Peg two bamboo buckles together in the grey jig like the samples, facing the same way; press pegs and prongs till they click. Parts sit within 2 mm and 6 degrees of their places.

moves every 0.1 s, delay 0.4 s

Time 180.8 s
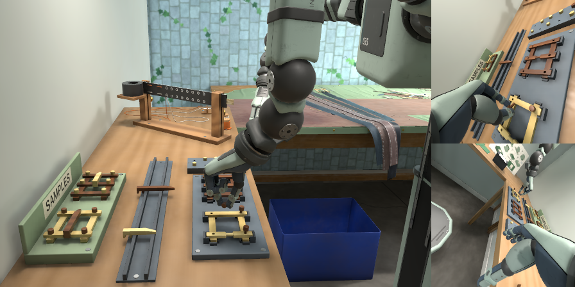C520 R535586514500600500461500408080t513490603i518589604m503590605r489590602e580503585 L502588406499600500593501463000t513470605i514453606m505463556r492465550e529473397

L500499507500482500500
L500499507500481500500
L500500507500481500500
L500500507500481500500
L500500507500481500500
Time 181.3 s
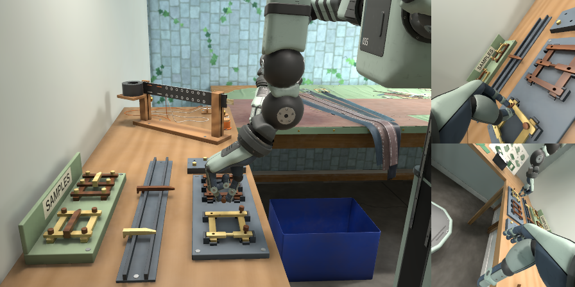C520 R535586514500600500461500408080t513490603i518589604m503590605r489590602e580503585 L502588411499600500600501495000t513470605i514453606m505463556r492465550e529471412

L500499506500481501500
L500500506500482501500
L500500507500482500500
L500500507500481500500
L500501507500482500500
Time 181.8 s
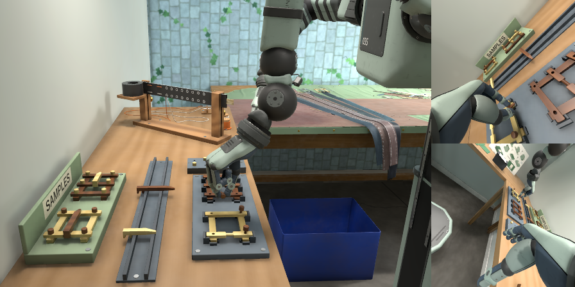C520 R535586515500600500461500408080t513490603i518589604m503590605r489590602e580503585 L501588415500600500596501529000t513470605i514453606m505463556r492465550e532472428

L500504507500483500500
L500508506500485500500e496512503
L501511504500488500500
L501512502500491500500
L501510501500495500500
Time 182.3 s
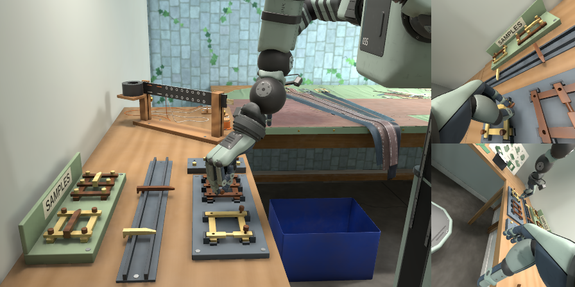C520 R535586514500600500461500408080t513490603i518589604m503590605r489590602e580503584 L501588419499600499581501559000t513470605i514453606m505463556r492465550e534474436

L501507500
hold
hold
hold
hold
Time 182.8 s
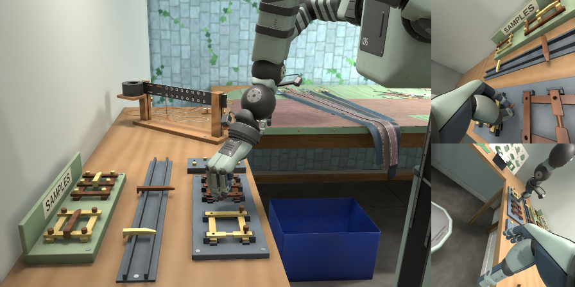C520 R535586514500600500461500408080t513490603i518589604m503590605r489590602e580503584 L501594422499600499568501574000t513470605i514453606m505463556r492465550e533481438

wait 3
L500501499500499501500
L500504499
L500506499501499500500
L500506499
L501504499
hold
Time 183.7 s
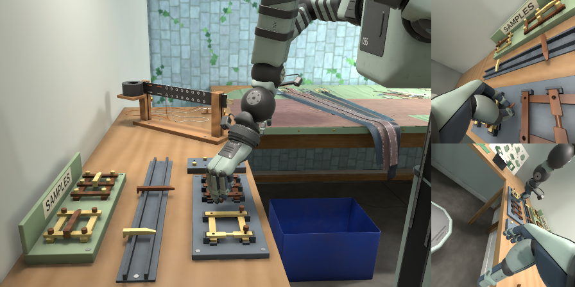C520 R535586514500600500461500408080t513490603i518589604m503590605r489590602e580503584 L500594422499600499567502574000t513470605i514453606m505463556r492465550e532482439

L501500500
hold
L501500499
hold
hold
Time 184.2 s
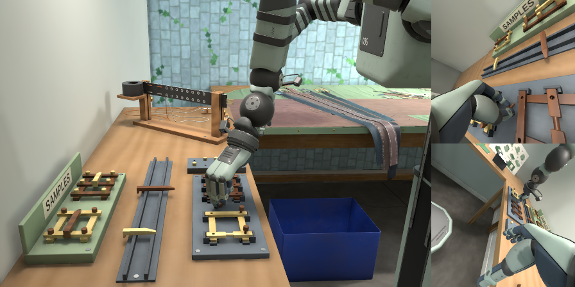C520 R535586514500600500461500408080t513490603i518589604m503590605r489590602e580503584 L500597422499600500567501575000t513470605i514453606m505463556r492465550e531484438

Lt500496499i500503499
L501500499501500501500t500499500i500501500
L501500499501500502500t500501500i500499500
hold
Lt500501500i500499500
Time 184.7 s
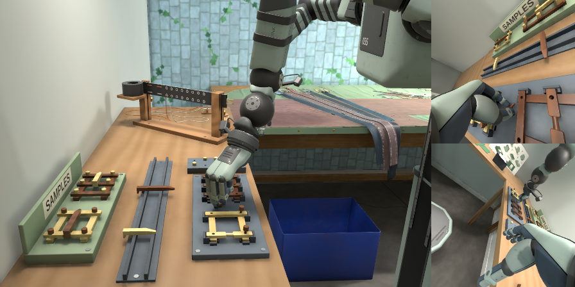C520 R535586514500600500461500408080t513490603i518589604m503590605r489590602e580503584 L500597422499600500567501575000t513470605i514453606m505463556r492465550e531484438

Lt500501500i500498500
L501499499t500505500i499495500
Lt500509499i499490499m500500502r500501503
L501497499t500509500m500501503r500501504
L501495499t500505500i500494500m500501503r500501504
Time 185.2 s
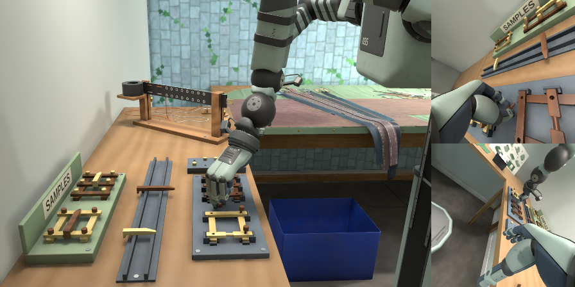C520 R535586514500600500461500408080t513490603i518589604m503590605r489590602e580503584 L500597422497600501567501575002t513472605i514451606m505463556r492465550e531484438

L501492499i500498500m500501503r500500503
L501487499m500500502
L501483499t500499500
L501481499m500499501
L501484499m500499501
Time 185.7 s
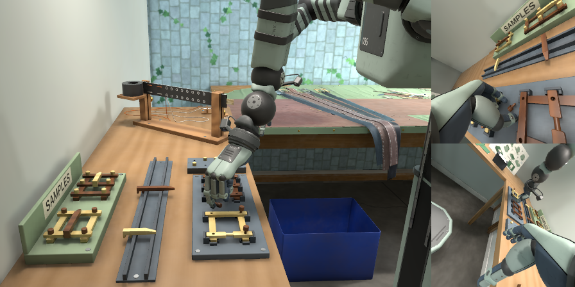C520 R535586514500600500461500408080t513490603i518589604m503590605r489590602e580503584 L500596422497600501567501575015t513480605i513441605m505464559r492466554e532483438

L501490499m500499501
L501495499m500499501
hold
Lm500500501
hold
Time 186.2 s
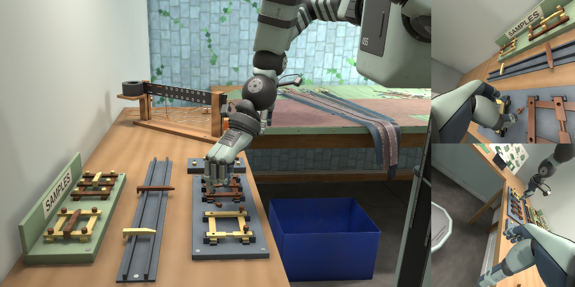C520 R535586514500600500461500408080t513490603i518589604m503590605r489590602e580503584 L500588422497600501567501575015t513480605i513441605m505464561r492466555e534476437

hold
Lt500501500i500499501
Lt500507501i499492502
Lt500517501i499482501
Lt500525500i500476499
Lt500524498i501479497
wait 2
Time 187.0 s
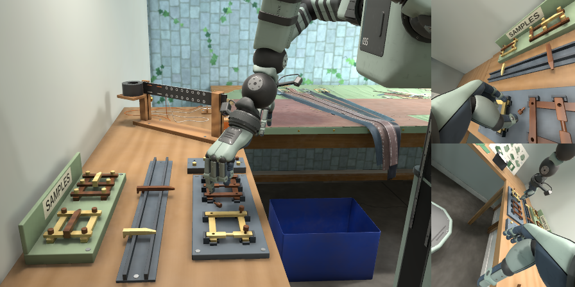C520 R535586514500600500461500408080t513490603i518589604m503590605r489590602e580503584 L500587422497600501566501575021t513483605i512436607m505464562r492466555e534475437

hold
hold
hold
hold
hold
hold
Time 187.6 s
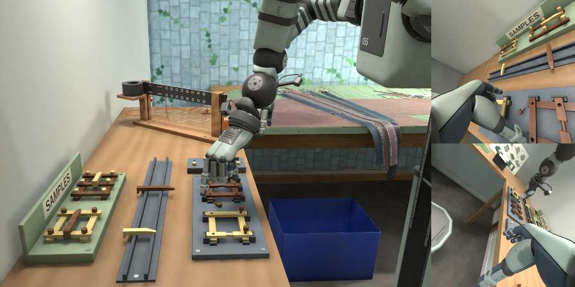C520 R535586514500600500461500408080t513490603i518589604m503590605r489590602e580503584 L500587422497600501567501575059t512510603i513413605m505464562r492466555e534475437

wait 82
Lt500495501i499501500
L501499499500501500500t500492501i499505501
L501499499500503501500t500490497i500508497
L501500499499507502500t500489491i500508492
L501500499497511503500t500489488i500507489e499505502
L502500500496515504500t500490489i500506488e497506500
L502500500495517505500t501491494i501508493
L502500499495517505500t501490497i501509496e498508503
L502500500495517505500t501491499i501510499
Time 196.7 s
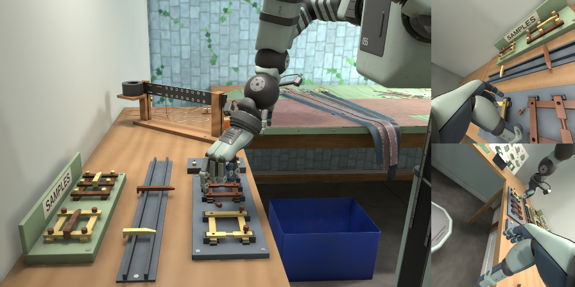C520 R535586514500600500461500408080t513490603i518589604m503590605r489590602e580503584 L500587422496600500572503570039t513496599i513426601m505464562r492466555e535475438

L501500500496517504500t501490500i501510500e497509500
L501500500496517504500i501505500
L502501499496517505500i501505500e496511500
L502501499495517505500
L502500499495517505500t499505499i500504499m500500499r500500499e496511500
